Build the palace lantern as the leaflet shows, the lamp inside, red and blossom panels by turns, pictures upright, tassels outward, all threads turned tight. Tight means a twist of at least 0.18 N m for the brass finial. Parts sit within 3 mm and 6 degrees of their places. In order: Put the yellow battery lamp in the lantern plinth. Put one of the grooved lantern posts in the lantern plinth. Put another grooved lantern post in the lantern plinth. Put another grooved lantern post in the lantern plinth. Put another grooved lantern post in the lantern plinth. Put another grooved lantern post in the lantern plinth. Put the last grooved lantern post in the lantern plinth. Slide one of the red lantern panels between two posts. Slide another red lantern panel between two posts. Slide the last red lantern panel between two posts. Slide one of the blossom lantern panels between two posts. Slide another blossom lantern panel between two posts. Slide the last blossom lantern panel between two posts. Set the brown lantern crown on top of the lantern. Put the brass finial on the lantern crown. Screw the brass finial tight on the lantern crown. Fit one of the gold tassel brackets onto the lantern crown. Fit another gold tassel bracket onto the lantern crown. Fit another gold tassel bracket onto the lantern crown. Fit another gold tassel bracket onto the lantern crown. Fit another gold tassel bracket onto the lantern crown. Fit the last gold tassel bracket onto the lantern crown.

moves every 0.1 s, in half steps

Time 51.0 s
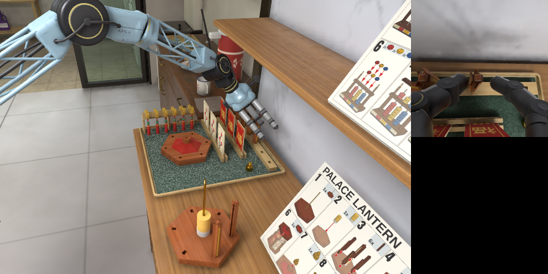C535 R559649504563577510523494403030t500472676i530624657m500526678r470624657e426546442

hold
hold
R502502500t500502500m500498500
R504506499t500505500m500494500
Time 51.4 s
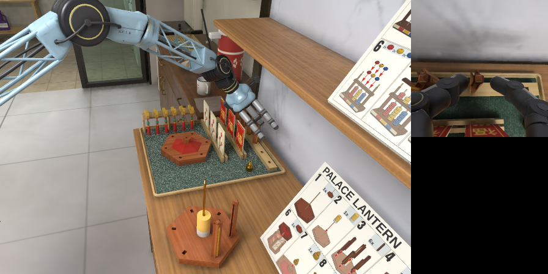C535 R559649504564576510523494403030t500473676i530624657m500525678r470624657e426546442

Rt500508500m500491500
Rt500511500m500494500
Rt500505500m500494500
R500496500t500505500m500495500
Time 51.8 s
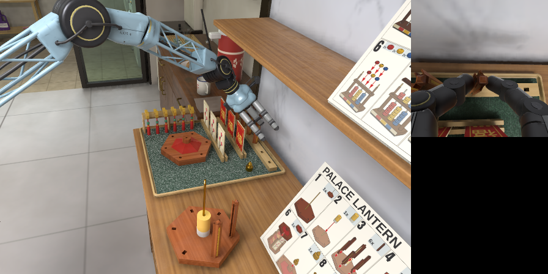C535 R559650504564576510523494403013t500481676i530624657m500518679r470624657e426547442

R500482500t500508496i500497503m500484493r500498502
R500464498t500518492i500494505m500472486r500494505
R495458483502498498500t500520490i500493506m500469483r500493506e492464477
R491466463503496495500t500518492i500492506m500473486r500492506e486450470
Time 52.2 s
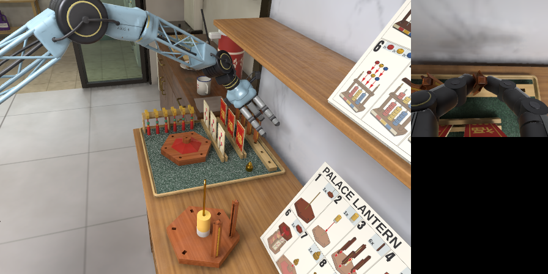C535 R559644503564576511523494403009t500483675i530619661m500515678r470619661e425543440

R483468432502492491500t500518492i500492506m500472486r500492506e471430465
R473466407504490489500i500492506r500492506e457416463
R455466388504492489500i500492505r500492505e441410468
R442468383504496489500i500492505r500492505e431414478
